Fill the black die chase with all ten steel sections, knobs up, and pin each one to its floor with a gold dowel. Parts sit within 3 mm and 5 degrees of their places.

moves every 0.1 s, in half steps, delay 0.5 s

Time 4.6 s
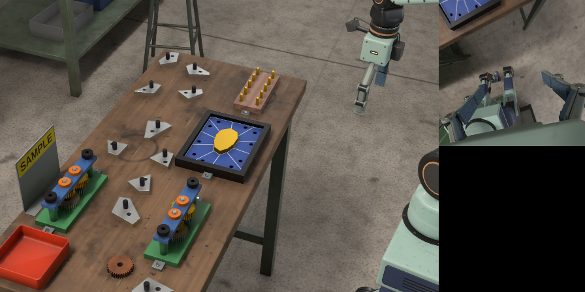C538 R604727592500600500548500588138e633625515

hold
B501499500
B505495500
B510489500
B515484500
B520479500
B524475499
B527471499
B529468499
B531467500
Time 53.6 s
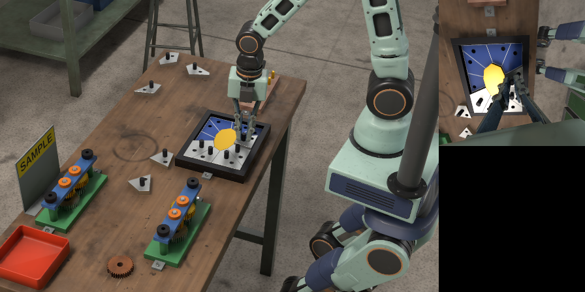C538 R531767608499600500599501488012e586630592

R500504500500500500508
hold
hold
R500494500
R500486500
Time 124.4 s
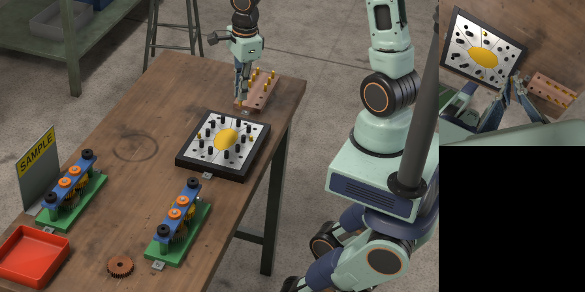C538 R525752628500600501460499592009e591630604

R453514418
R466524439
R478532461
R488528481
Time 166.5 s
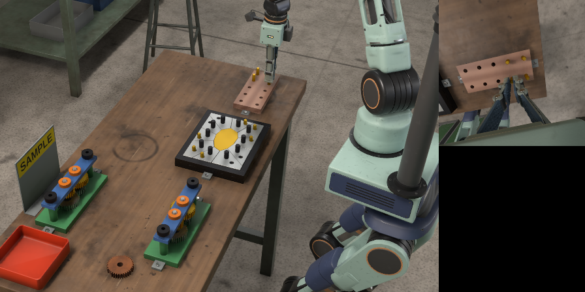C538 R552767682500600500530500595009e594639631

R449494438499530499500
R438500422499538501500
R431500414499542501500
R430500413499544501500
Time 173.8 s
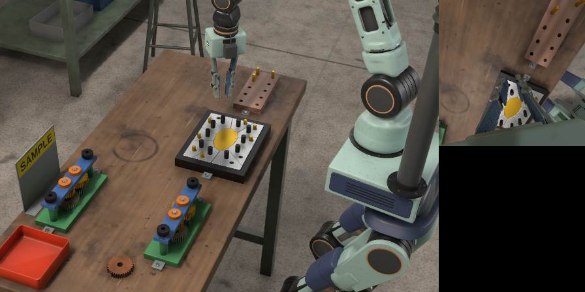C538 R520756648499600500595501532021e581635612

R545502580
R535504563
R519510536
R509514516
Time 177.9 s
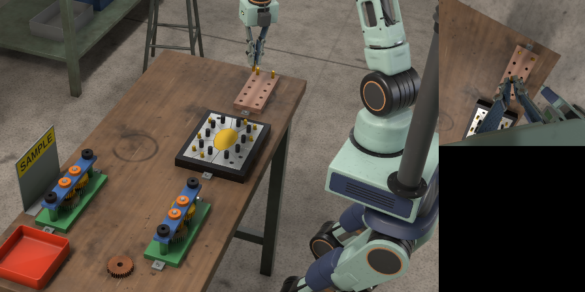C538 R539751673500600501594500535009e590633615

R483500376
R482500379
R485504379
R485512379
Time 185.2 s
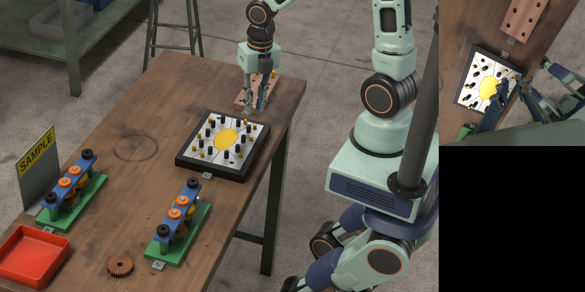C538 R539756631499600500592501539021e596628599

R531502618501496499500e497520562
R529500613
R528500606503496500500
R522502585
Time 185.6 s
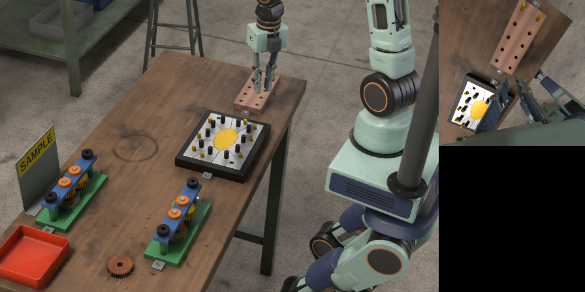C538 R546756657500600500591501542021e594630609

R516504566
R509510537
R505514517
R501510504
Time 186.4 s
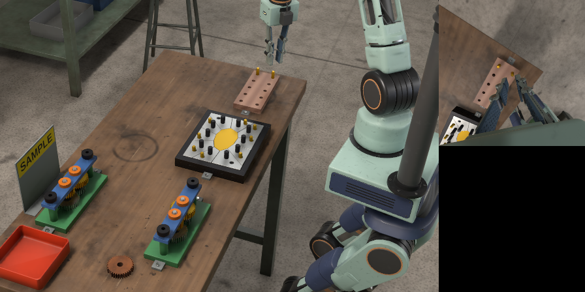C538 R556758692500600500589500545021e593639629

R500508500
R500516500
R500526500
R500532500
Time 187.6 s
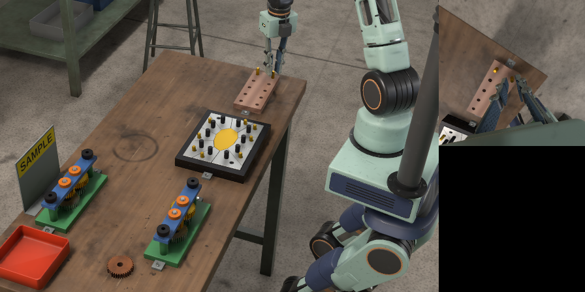C538 R556768692500600500589500546021e590642634

hold
hold
hold
hold
hold
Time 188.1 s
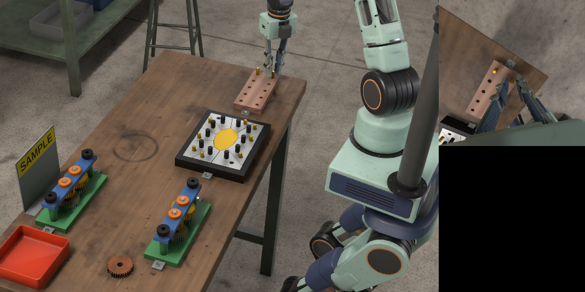C538 R556768692500600500589500546019e590642634

hold
R500490500
R500480500
R499462499
R497448494
R494442478
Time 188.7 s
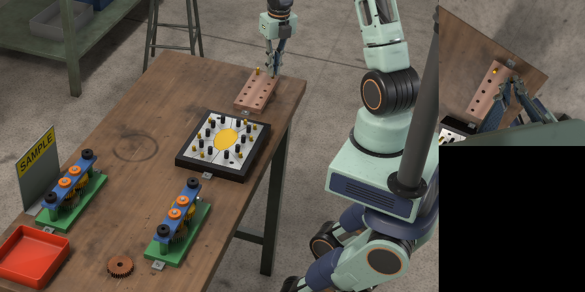C538 R556768692500600500589500546009e590642634

R488448457
R478464431
R472482409
R467494395
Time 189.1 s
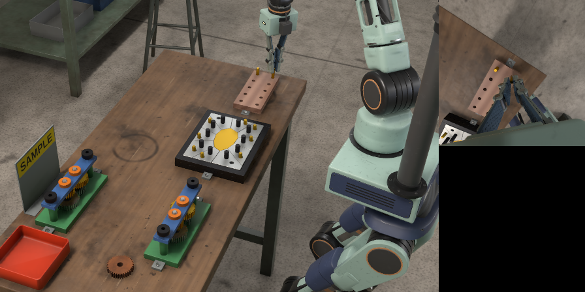C538 R556762691500600501589500546009e592639630

R465498389
R464500385
R465500386
R464500385
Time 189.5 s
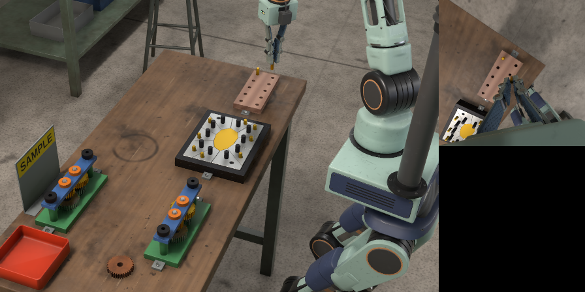C538 R552753680500600501589500546009e594633618

R464500385
R465500386
R465502386497500503500
R465502386
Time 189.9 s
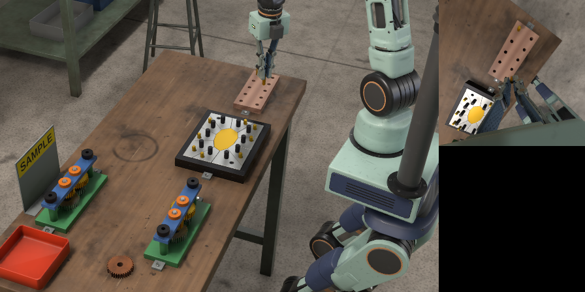C538 R544752655500600501589499546009e596629605

R465500386
R464500385
R465500389
R467506398
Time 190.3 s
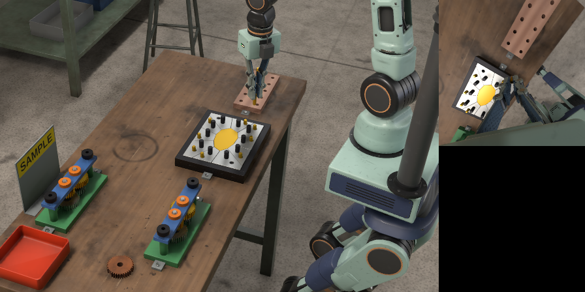C538 R536752630500600501589499546009e597627597

R472514409
R479524435
R485532457e465510515
R491528478e474508516
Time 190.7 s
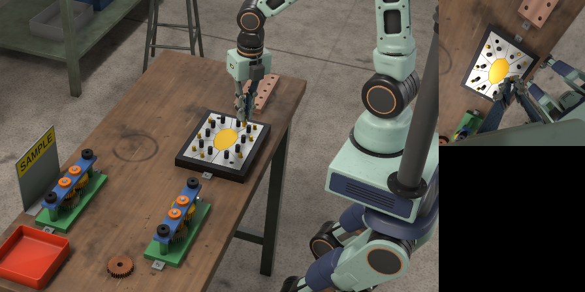C538 R529753605499600501589500546009e596627592

R497518494
R500508500
hold
hold
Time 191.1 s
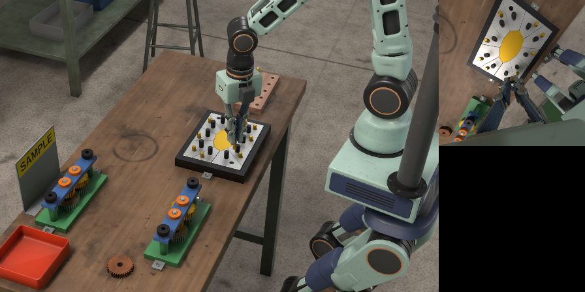C538 R523756587499600501589500546009e588629593

hold
R500504500
R500510500
R500514500499502499500
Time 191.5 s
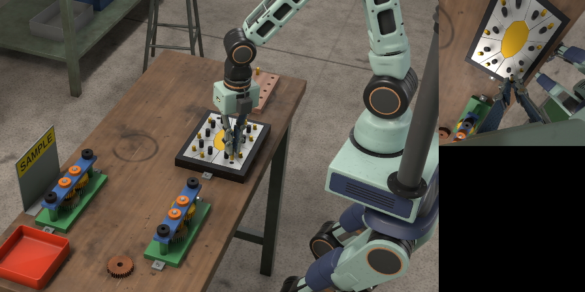C538 R523760586499600500589501546009e586629594

R500514500
R500512500500500500500
R503510500
R501512499
R500514500
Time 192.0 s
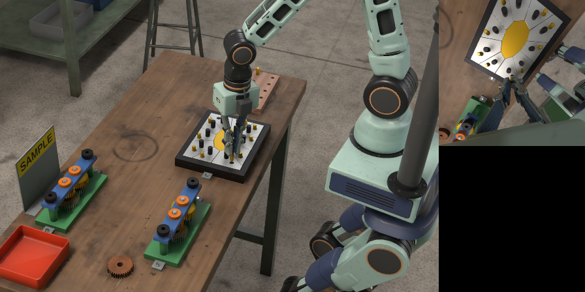C538 R523761586499600500589501546009e585630595

R500512500
R500512500500500500510
R500512500500500500508
hold
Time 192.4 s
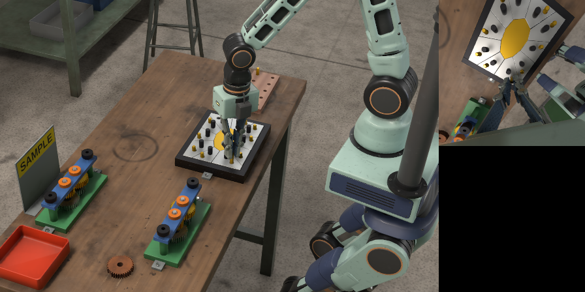C538 R523763586499600500589501545009e583630595

hold
R500496500
R500492500
R500486500
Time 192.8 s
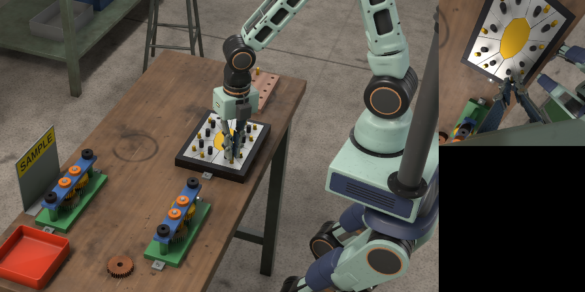C538 R523765586499600500589501545013e582631595

R500478500
R500476500
R500480500
R500488500
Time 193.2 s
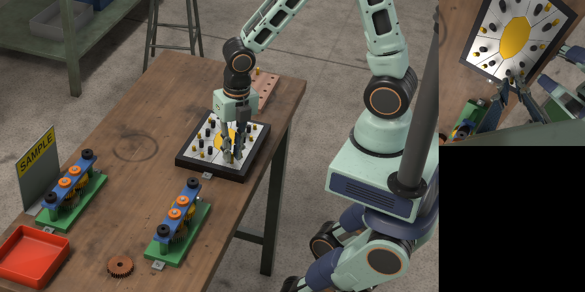C538 R523765586499600500589501545017e582631595

R500494500
hold
hold
R500500500500500500483
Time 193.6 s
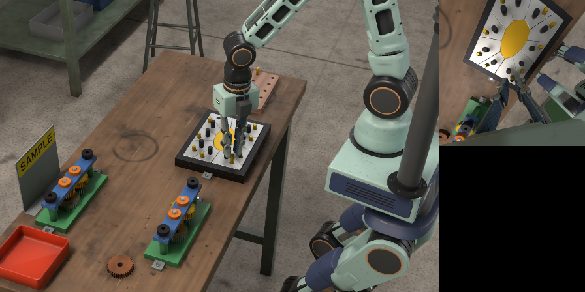C538 R523761586499600500589501545017e586629594

hold
hold
hold
hold
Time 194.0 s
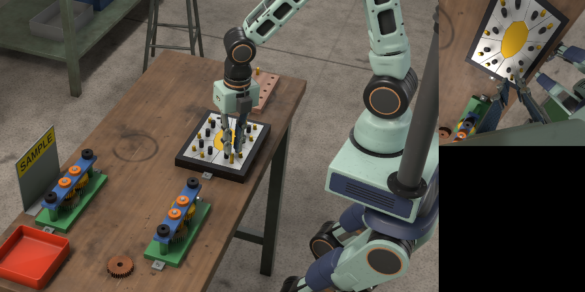C538 R523759586499600500589501545017e587629594

hold
R500502500
R500510500
R500518500
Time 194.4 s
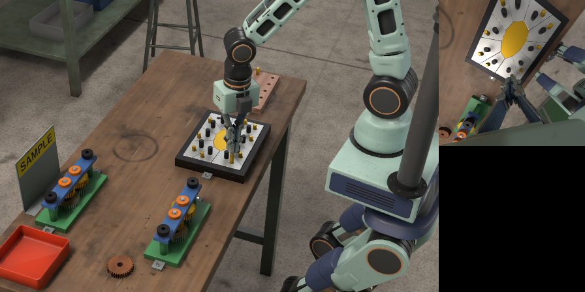C538 R523759586499600500589501545000e587629594

R500522500
R500522500
R503528500
R501532499
R503530500
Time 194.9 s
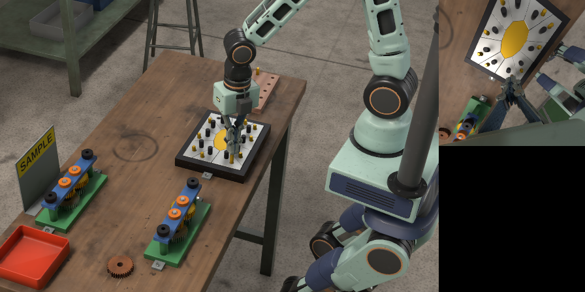C538 R523761586499600500589501545000e585630594

R501528501
R501526501
R501524501
R501516501
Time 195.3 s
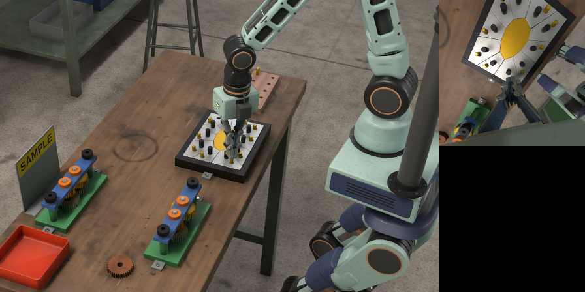C538 R522765586499600500589501545000e582631595

R501508501
hold
R501506501
hold
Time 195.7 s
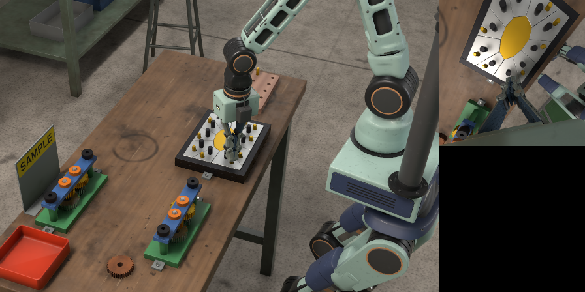C538 R522766586498600500589501545000e581631595

hold
R501498501500500500515
R501488501
R500470500
R501458504
R503462521500498500500
R506474540499496499500
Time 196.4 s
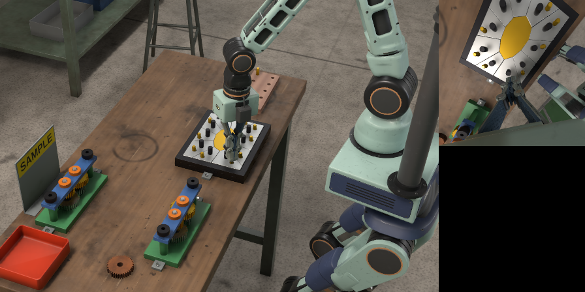C538 R523766586499600500589501545000e582631595

R512488564499496499500
R517498587500494500500
R521500605501492499500
R522500612501492499500
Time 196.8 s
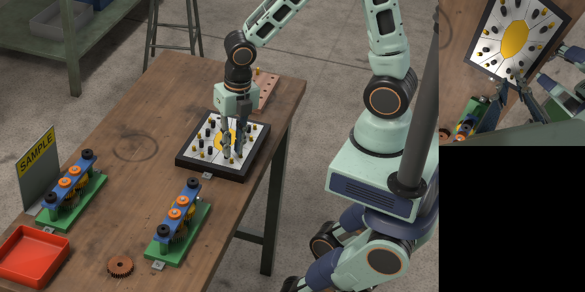C538 R523759587499600500589501546021e588629593

R522502614501492499500
R522502614501492499500
R521500616503492500500
R521500613503492500500
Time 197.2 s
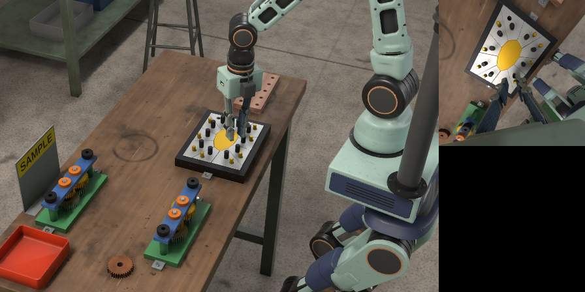C538 R526756603499600499587501549021e592628596

R522500614503492500500
R522500614501492499500
R522500614501490499500e498518555
R522500614501490501500
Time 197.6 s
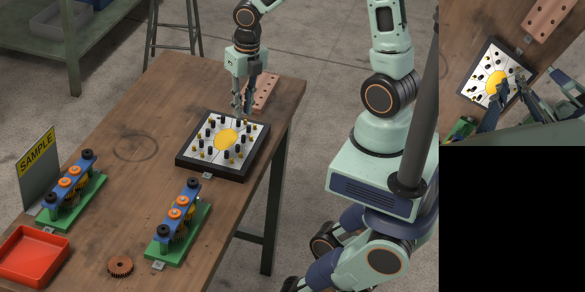C538 R531757628500600499584501554021e592629603

R522500614501492501500
R522500614503492500500
R521500610501492499500
R522500602501494499500
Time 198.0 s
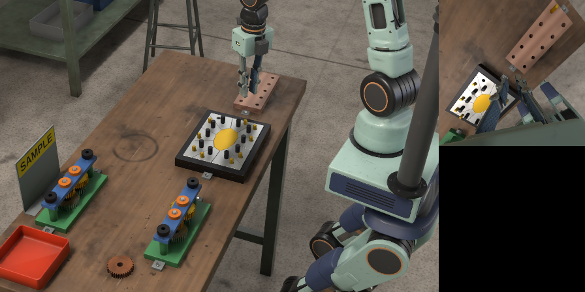C538 R536756653500600499580500560021e591633614

R515504583503494500500
R511506560
R507510537503498500500
R502514517
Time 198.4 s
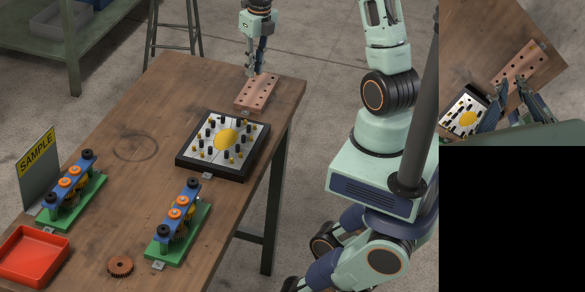C538 R541756678500600499576500565021e591639627

hold
R500502500
hold
hold
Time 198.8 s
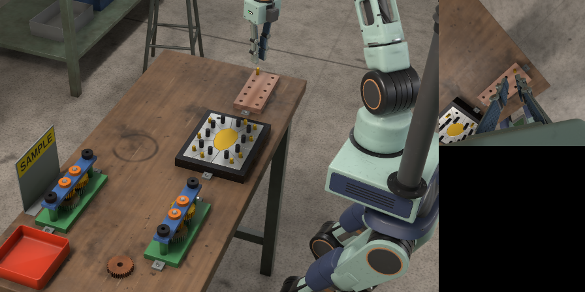C538 R544757695500600500573500568021e590644635

R500508500
R500518500
R500526500
R499532499
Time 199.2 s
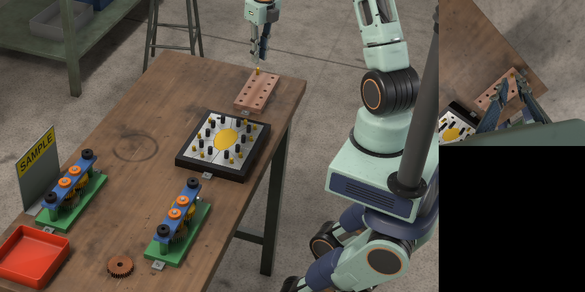C538 R544759696500600500573500568021e590644636

R499530499
R500524500
R501518501
R500512500
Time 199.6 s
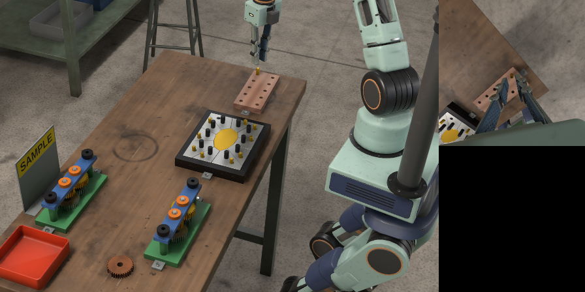C538 R544761696500600500573500568021e589645637

hold
R500500500
R501500501500500500479
hold
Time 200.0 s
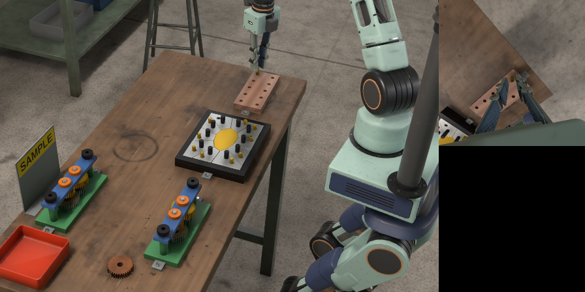C538 R544767696500600500573500568021e588647639

R500500500
hold
hold
hold
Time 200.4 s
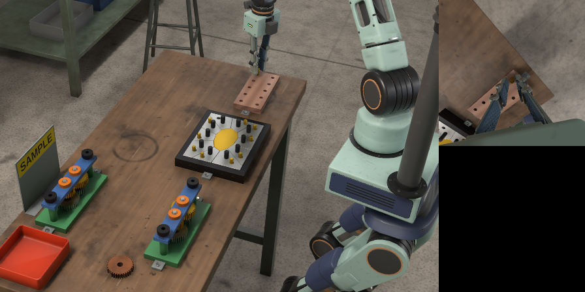C538 R544768696500600500573500568021e588647639

hold
hold
R500490500
R500478500
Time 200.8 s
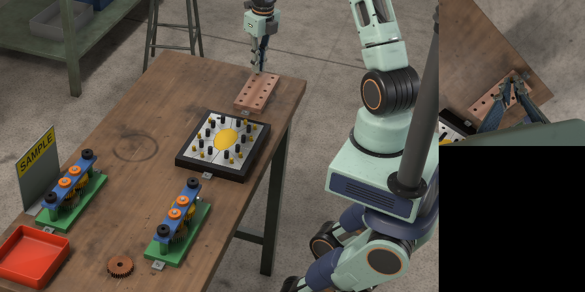C538 R544768696500600500573500568008e588647639

R499462499
R496452493
R487460474
R477474451
R464488424
R455496406e494478460
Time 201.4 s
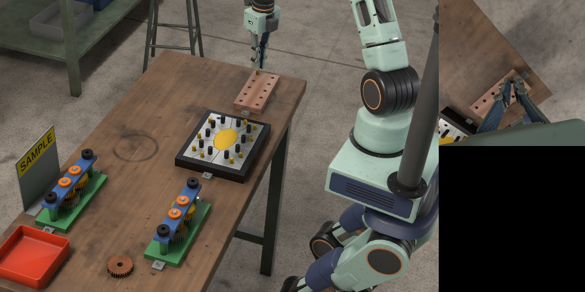C538 R544764696500600500573500568008e589646637

R449500395
R446500390
R445500385
R448500388
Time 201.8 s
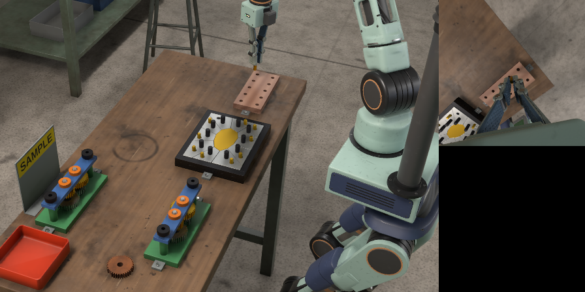C538 R539757686500600501573500568008e588641630

R448500391
R448500394
R458502411497500500500
R471504435
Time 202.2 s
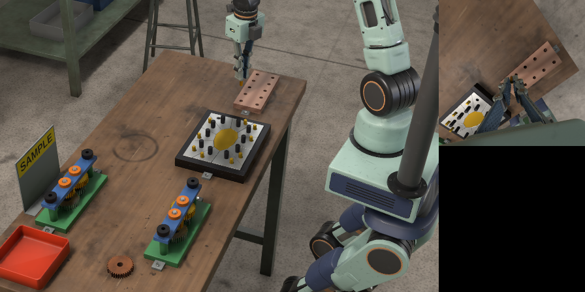C538 R528757661500600501573499568008e586636620

R482510462
R491514481
R497512494
hold
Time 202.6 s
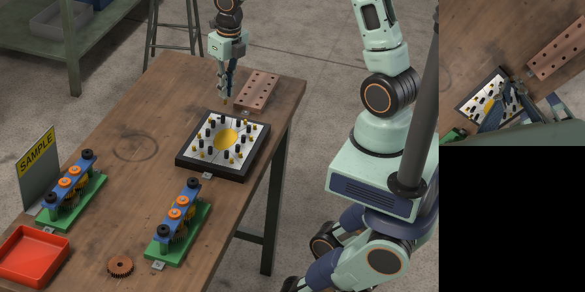C538 R517758639501600501573499568008e581635612

hold
hold
R499504501
R499508501501498501500
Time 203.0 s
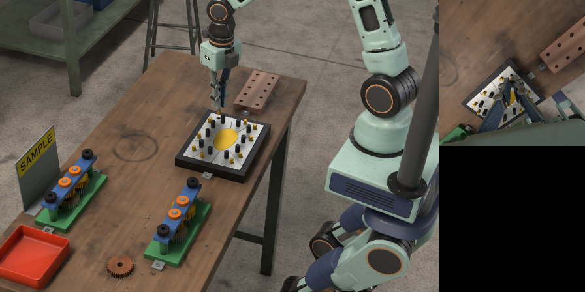C538 R514760634500600500573500568008e579636611

R500512500
R500512500
R500512500
R500512500
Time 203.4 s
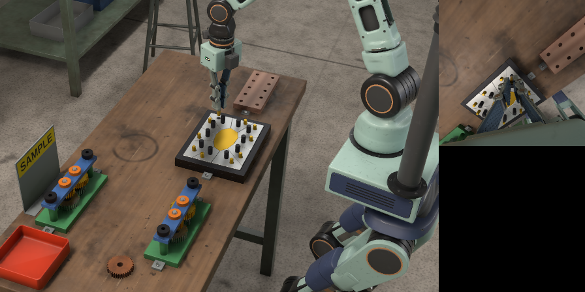C538 R514760634500600500573500568008e579636612

R500512500
R500514500
R500512500
R500512500500500500510
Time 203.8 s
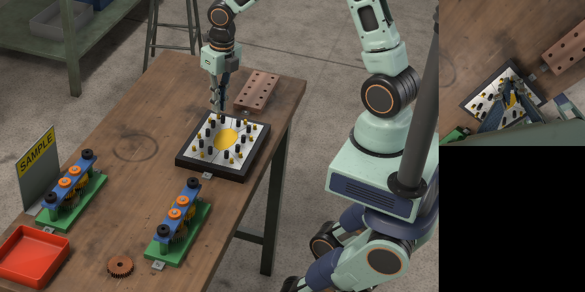C538 R514763634500600500573500569008e578636612

R500512500500500500508
hold
hold
hold
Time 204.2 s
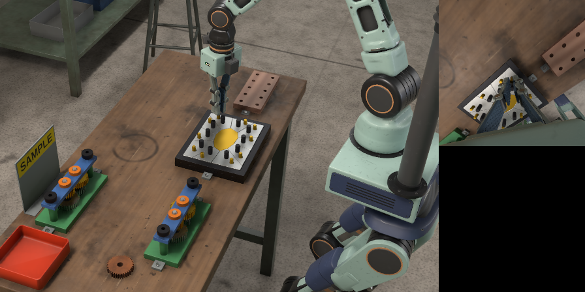C538 R514764634499600501572500569008e577637613

R500492500
R500484500
R501478499
R500476500
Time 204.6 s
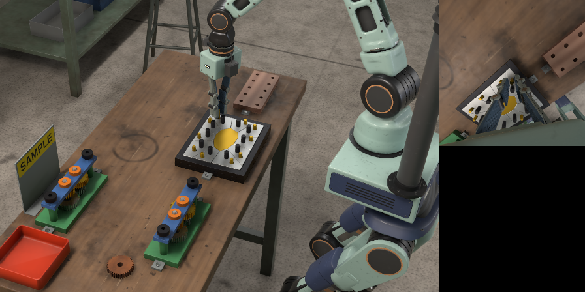C538 R514765634499600500572500569017e577637613

R500480500
R500486500
hold
hold
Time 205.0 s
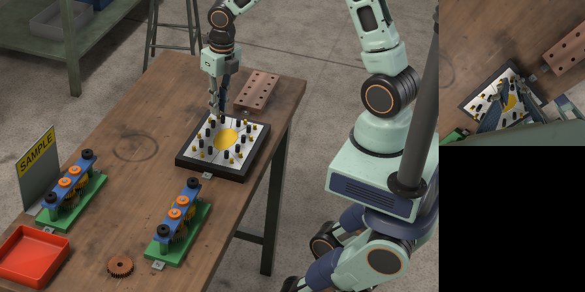C538 R514763634499600500573500569017e578636612

R500500500500500500484
hold
hold
hold
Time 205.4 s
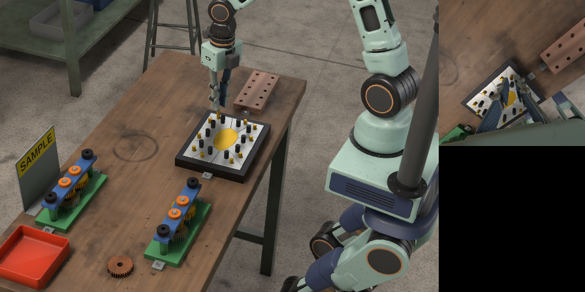C538 R514759634499600501573500569017e580635611

R500502500
R500510500
R500518500
R500522500
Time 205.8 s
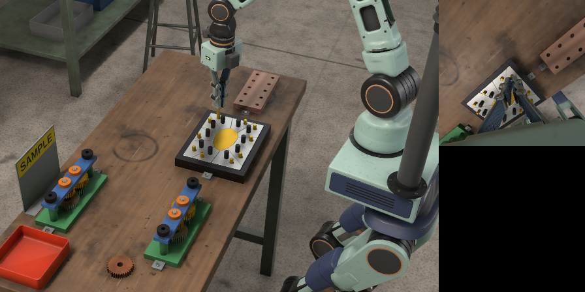C538 R514759634499600501573500569000e580635611

R500522500
R501528501
R501532501
R503532500
